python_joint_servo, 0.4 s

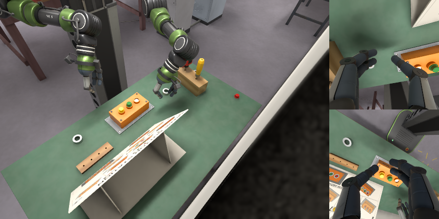R joints -22 -44 139 -39 -86 -103, 223 -238 1031, 0 0 -100, -57 82 0, 24, tips 0 -21 145, 12 20 147, -12 20 147. L joints -25 2 94 40 -92 97, 412 -12 959, 0 0 -100, -35 -94 -1, 32, tips 0 25 146, 12 -24 147, -12 -24 147. Torso joints 816. Base. Camera 777 -469 1604, -38 48 -79, 73 68 6
right.servo_j([-0.388, -0.773, 2.430, -0.681, -1.498, -1.791])
right.gripper.move(0.024)
right.move_thumb(0.000, -0.021, 0.145)
right.move_index(0.012, 0.020, 0.147)
right.move_middle(-0.012, 0.020, 0.147)
left.servo_j([-0.440, 0.030, 1.647, 0.691, -1.601, 1.697])
left.gripper.move(0.032)
left.move_thumb(0.000, 0.025, 0.146)
left.move_index(0.012, -0.024, 0.147)
left.move_middle(-0.012, -0.024, 0.147)
torso.move(0.816)
base.move(0.000, 0.000, 0.000)

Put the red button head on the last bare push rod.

right.servo_j([-0.389, -0.772, 2.430, -0.682, -1.499, -1.790])
right.move_thumb(0.000, -0.020, 0.145)
right.move_index(0.012, 0.019, 0.147)
right.move_middle(-0.012, 0.021, 0.147)
left.servo_j([-0.125, 0.074, 1.541, 0.674, -1.501, 1.707])
left.move_index(0.012, -0.023, 0.147)
